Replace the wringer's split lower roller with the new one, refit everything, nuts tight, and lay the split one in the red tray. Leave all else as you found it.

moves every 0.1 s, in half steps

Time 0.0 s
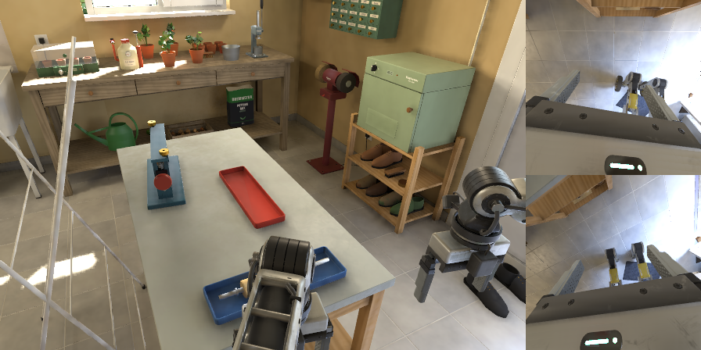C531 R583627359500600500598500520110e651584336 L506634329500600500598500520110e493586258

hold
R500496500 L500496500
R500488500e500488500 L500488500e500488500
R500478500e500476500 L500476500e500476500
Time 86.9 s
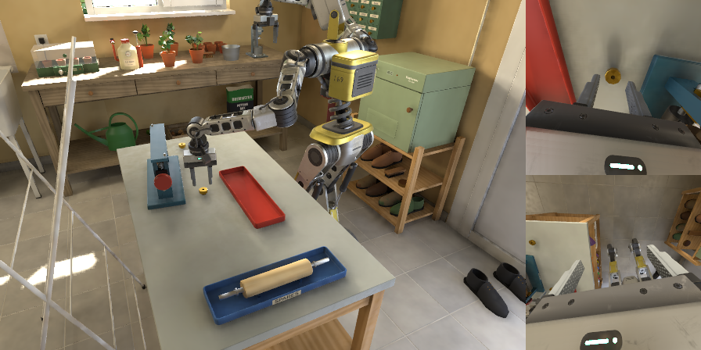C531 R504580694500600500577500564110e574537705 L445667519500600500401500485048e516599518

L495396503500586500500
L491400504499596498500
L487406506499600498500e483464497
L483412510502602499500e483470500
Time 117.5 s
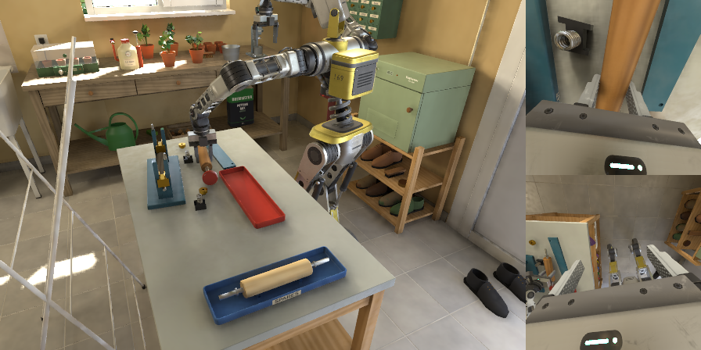C531 R504580694500600500577500564110e574536706 L439676573500600498597500526044e478576534

hold
L500498500
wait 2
L500500500500500500520
hold
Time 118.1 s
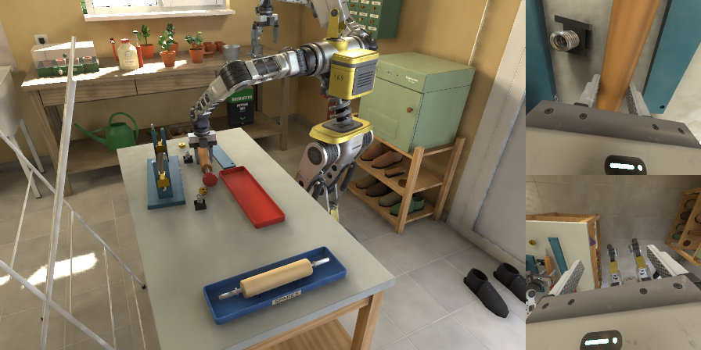C531 R504580694500600500577500564110e574536706 L439677573500600498596500526056e478576534

hold
hold
hold
hold
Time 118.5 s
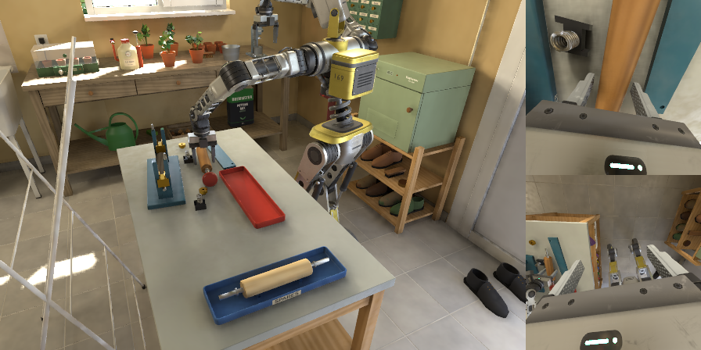C531 R504580694500600500577500564110e574536706 L439677573500600498596500526064e478576534

L500488500
L500470500
L501450502500498500500
L497436500500494500487e527492479
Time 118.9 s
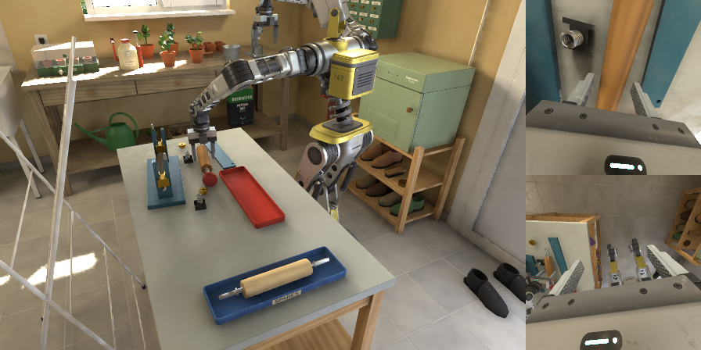C531 R504580694500600500577500564110e574536706 L439671573500600498596500527064e480575532

L483432500500480500500e522500482
L467434501500462500500
L454440501502448499500
L448446500502442499500
